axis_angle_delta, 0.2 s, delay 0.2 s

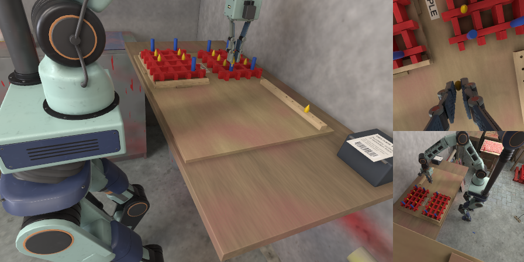R 514 209 995, 0 -1 -100, 100 0 0, 13. Base. Camera 64 -506 1273, 35 73 -59, 93 -36 10

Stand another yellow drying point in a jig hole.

position: -6.3 7.6 0.7; rotation: 0.54 0.84 0.08 0.3; gripper: 0.0
